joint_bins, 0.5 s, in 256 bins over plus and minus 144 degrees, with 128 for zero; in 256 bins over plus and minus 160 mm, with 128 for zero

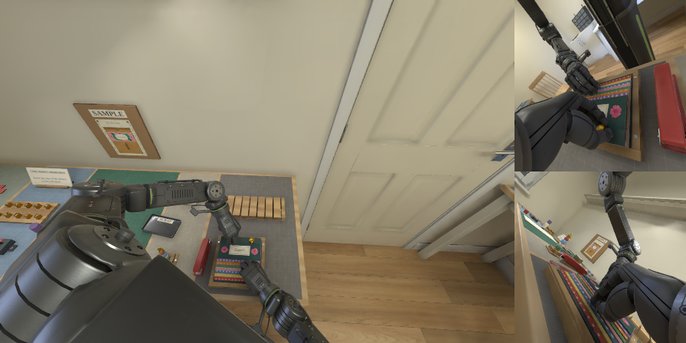R joints 11 9 -75 78 -23 7 36, 270 205 39, 17 62 -76, 20 73 65, 0, tips 7 35 101, 17 36 103, 3 42 106, -10 42 102, -23 40 92. L joints 20 62 -54 89 102 -65 -105, 332 306 49, 0 0 -100, 35 94 0, 7, tips 17 -30 104, 19 -47 104, 6 -51 106, -9 -36 47, -19 -36 42. Torso joints 867. Base. Head 33 46. Camera 117 46 739, 58 38 -72, 54 -84 0

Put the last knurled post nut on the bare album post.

128 128 128 128 128 128 128 0 128 128 128 128 128 127 128 128 128 128 128 128 128 128 128 118 136 129 138 129 158 157 32 134 136 131 128 124 129 129 120 131 128 128 128 128 128 128 129 128 128 128 128 128
